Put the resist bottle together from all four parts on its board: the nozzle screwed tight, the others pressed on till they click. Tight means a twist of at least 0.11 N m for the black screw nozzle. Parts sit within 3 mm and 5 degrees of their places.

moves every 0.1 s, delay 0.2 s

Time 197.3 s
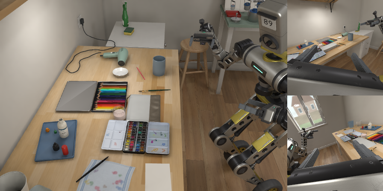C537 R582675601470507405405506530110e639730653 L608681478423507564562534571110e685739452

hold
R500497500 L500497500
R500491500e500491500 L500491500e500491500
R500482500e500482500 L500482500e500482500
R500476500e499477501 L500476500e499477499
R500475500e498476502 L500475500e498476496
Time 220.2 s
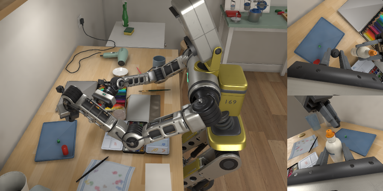C537 R436712493445531423419500558041e523711579 L420702480476588541587501550027e491693439

L534474531501513500500
L528488525501510500500
L520500519501507500500
L510504510501504499500
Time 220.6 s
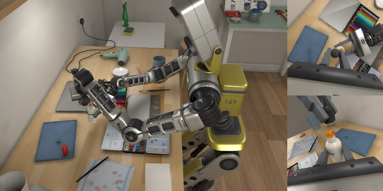C537 R436712493445531423419500558041e523711579 L434690493483588545594501533027e490692445

hold
L500500500
hold
Le499499494
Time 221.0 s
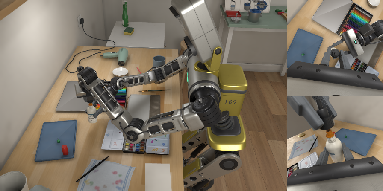C537 R436712493445531423419500558041e523711579 L438691497486587547596500529027e491694448

Le496495484
Le494491475
Le493488471
Le494486470
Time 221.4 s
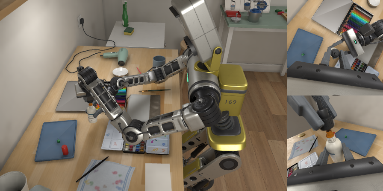C537 R436712493445531423419500558041e523711579 L438691497486587547596500529027e491693445

L500500499500500500500e494482471
Le495480473
Le496478474
Le497477477
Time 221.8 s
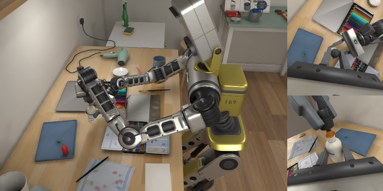C537 R436712493445531423419500558041e523711579 L438691497486588546596500529027e488687433

Le498475478
Le499474480
Le500473482
Le500472486
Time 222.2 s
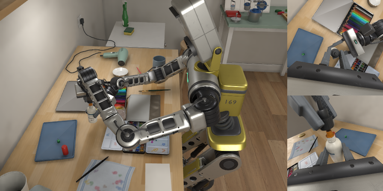C537 R436712493445531423419500558041e523711579 L438691497486588546596500529027e487677423

L499499499e501473488
Le501483493
hold
hold
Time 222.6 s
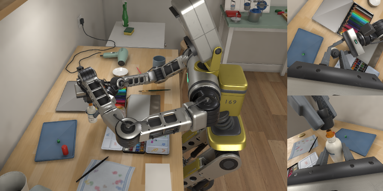C537 R436712493445531423419500558041e523711579 L438691497486588546596500528027e487665416

L500507501
L501513502
L501515502
L500513500
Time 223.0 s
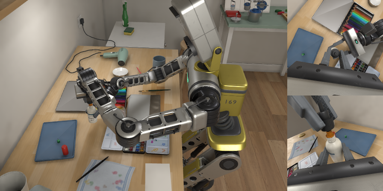C537 R436712493445531423419500558041e523711579 L438693497486588546596500528027e487664416

L500509500
L500506500500503500500
L501502500500521500500
L501501500500540500500
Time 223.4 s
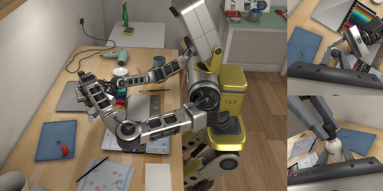C537 R436712493445531423419500558041e523711579 L438698497487587547596500528027e487667415

L502500500500549500500
L502500500500550501500
L502499500500543501515
L502500500500524500511
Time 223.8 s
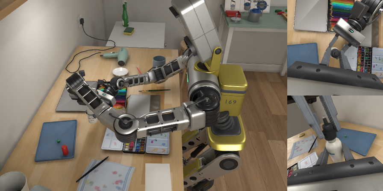C537 R436712493445531423419500558041e523711579 L439698497514587547596500472027e485667423

hold
L500499500
L499499500498500502500
L499500500492500506500
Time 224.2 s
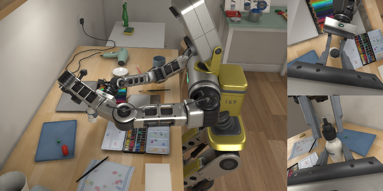C537 R436712493445530422419500558041e523711579 L439698497527587540583500445038e483664435

L499501500485500510500e499487503
L499502499478499514500
L499501498476499516500
L499500498480500514500
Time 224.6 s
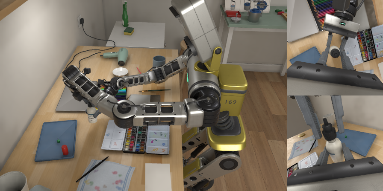C537 R436712493445531423419500558041e523711579 L439698497517595526583500445038e483661436

L499499498485492509500
L499499499492471503500
L500500500498454501500e500497502
L500500500500447500500
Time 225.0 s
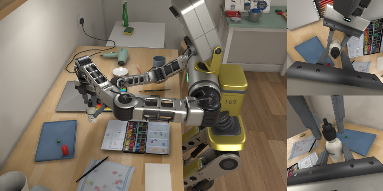C537 R436712493445531423419500558041e523711579 L438698496500600500589500453038e483656440

L500500499500454500500
L500500500500474500500
hold
hold
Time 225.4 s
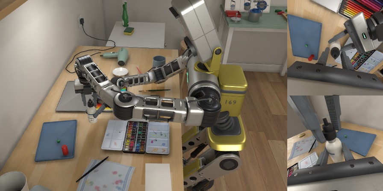C537 R436712493445531423419500558041e523711579 L438698496500600500598500519038e483655441

L500500500500501500483
hold
L500500500
hold
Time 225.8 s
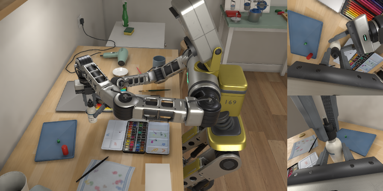C537 R436712493445531423419500558041e523711579 L438698496500600500598500521027e483655441

L500500500500501500493
L500500500500518500504
L500500500500541500500
L500500500500554500500e500496499
L500500500500557499500
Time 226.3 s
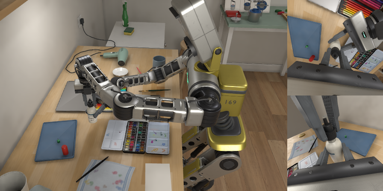C537 R436712493445531423419500558041e523711579 L438698496500600500600500503027e483655441

L500500500500557499500
L500501500500557499500
L500500500500557500500
L501500500500557500500e500498499
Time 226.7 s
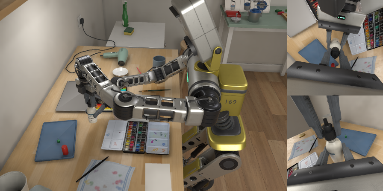C537 R436712493445531423419500558041e523711579 L438698496500600500569500428027e483655441

L500500500500557499500
L500500500500557499500
L500500500500557500500
L500500500500557500500e500497500
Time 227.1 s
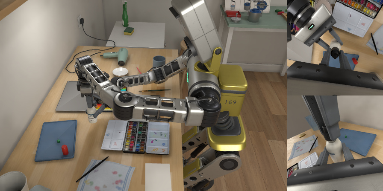C537 R436712493445530423419500558041e523711579 L438698496500600500493500400027e483655440

L500500500499557500500
L500500500500557500500
R501501500501499500500 L500501500500558500500
R500500500 L500500500500558500500
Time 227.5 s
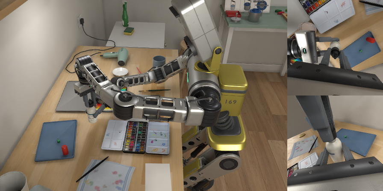C537 R436712493445530422419500558041e523711579 L438698496500600500421500439027e483654441

L500500500500557500500e499497502
L500500500500557500500
L500500500500557500500
L500500500500557500500
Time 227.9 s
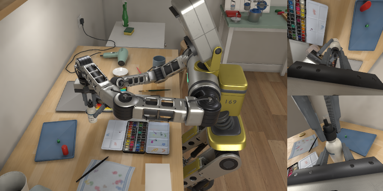C537 R436712493445531422418500557041e523710579 L438699496500600500402500518027e483655440

L500500501500557500500
L500500501500557499500e501497501
L501500500500557499500
L500500500500557500500
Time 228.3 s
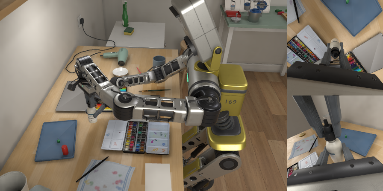C537 R436712493445531422418500558041e523710579 L438699496500600500448500585027e483655440

L500500500500557500500
L500500500500556500514
L500500500500539500508
hold
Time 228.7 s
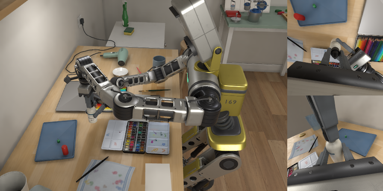C537 R436712493445531422418500558041e523711579 L438699496500600500528500596027e483655440

L500500500499503500500
hold
hold
hold
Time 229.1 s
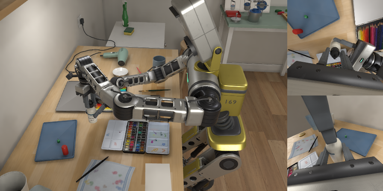C537 R436712493445531422418499557041e522710579 L438699496500600500551500586035e483655441

L500500500500476500500e501496499
L500500500500453500500
L500500500500443500500
L500500500500443500500
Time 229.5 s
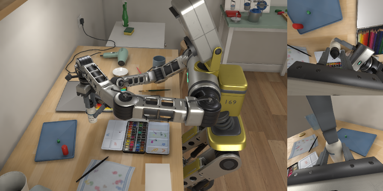C537 R436712493445531422418500557041e522711579 L438699496500600500530500595035e483655441

L500500500500443501500
L501500500500443501500e500499498
L501500500500442500500
L500500500500442500500
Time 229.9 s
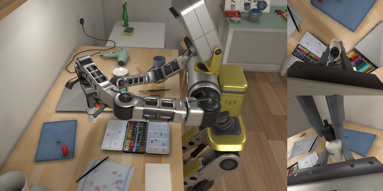C537 R436712493445531422418499557041e522711579 L438699496500600500449500586035e483655441

L500501500500443500500e500499500
L500500500500443500500
L500499500500443500500
L500500500500443500500
